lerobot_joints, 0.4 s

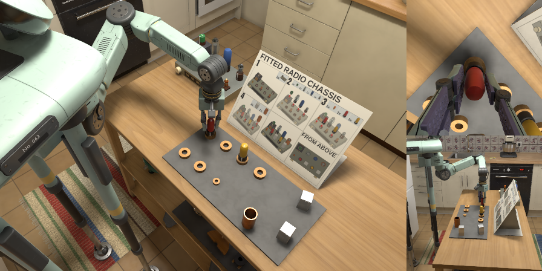R joints -16 106 88 122 75 83 50, 503 -294 76, 0 0 -100, 41 -91 0, 31. Torso joints 617. Base. Camera -177 -581 908, 57 27 -77, 42 -91 0
{"j1.pos": -15.7, "j2.pos": 106.1, "j3.pos": 88.2, "j4.pos": 122.2, "j5.pos": 75.3, "j6.pos": 83.2, "j7.pos": 50.1, "grip.pos": 26, "t1.pos": 617.3, "forward.pos": 0.0, "left.pos": 0.0, "turn_left.pos": 0.0}

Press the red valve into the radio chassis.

{"j1.pos": -15.7, "j2.pos": 106.2, "j3.pos": 88.1, "j4.pos": 122.2, "j5.pos": 75.3, "j6.pos": 83.2, "j7.pos": 50.1, "grip.pos": 13, "t1.pos": 617.3, "forward.pos": 0.0, "left.pos": 0.0, "turn_left.pos": 0.0}
